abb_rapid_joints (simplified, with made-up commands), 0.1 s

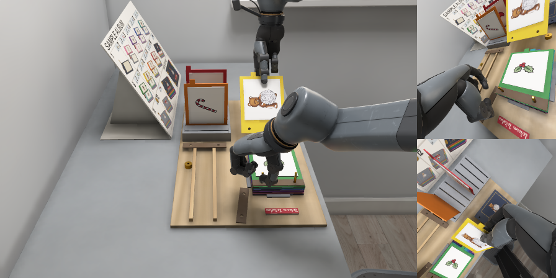R joints 96 74 -107 117 104 -57 137, 526 -162 157, -7 71 -70, 7 -70 -71, 0, tips 16 39 124, 24 55 125, 6 55 124, -13 42 56. L joints 64 71 -95 117 35 -31 58, 539 137 68, 0 0 -100, -83 55 0, 11, tips 17 -27 107, 26 -65 109, 6 -44 75, -13 -40 67. Torso joints 671. Base. Camera 551 816 582, 10 -84 -53, -99 -11 -1
T_ROB_R: MoveAbsJ [96.1,74.1,-106.8,116.8,103.5,-57.3,137.4], v10, fine, tool0;
T_ROB_R: g_MoveTo 0.0;
T_ROB_R: Set_thumb [16.2,39.4,123.6];
T_ROB_R: Set_index [24.1,54.7,125.4];
T_ROB_R: Set_middle [5.6,55.1,124.2];
T_ROB_R: Set_ring [-13.5,42.1,56.4];
T_ROB_L: MoveAbsJ [63.9,71.2,-95.1,117.4,34.6,-31.2,58.4], v10, fine, tool0;
T_ROB_L: g_MoveTo 11.2;
T_ROB_L: Set_thumb [17.4,-27.0,107.2];
T_ROB_L: Set_index [25.6,-65.3,109.4];
T_ROB_L: Set_middle [5.6,-44.1,74.8];
T_ROB_L: Set_ring [-13.1,-40.4,66.5];
Set_torso [671.0];
Set_base [0.0,0.0,0.0];

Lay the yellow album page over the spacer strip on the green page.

T_ROB_R: MoveAbsJ [91.4,74.5,-103.4,116.4,109.7,-50.8,132.3], v200, fine, tool0;
T_ROB_R: Set_thumb [19.5,58.9,115.5];
T_ROB_R: Set_index [23.2,43.2,120.9];
T_ROB_R: Set_middle [5.6,46.9,120.1];
T_ROB_R: Set_ring [-13.3,41.4,56.9];
T_ROB_L: MoveAbsJ [60.0,70.2,-91.5,117.3,29.4,-37.6,68.0], v200, fine, tool0;
T_ROB_L: g_MoveTo 11.4;
T_ROB_L: Set_thumb [17.3,-26.9,107.2];
T_ROB_L: Set_index [25.2,-65.4,109.3];
T_ROB_L: Set_middle [5.6,-44.3,74.2];
T_ROB_L: Set_ring [-13.2,-40.4,66.1];
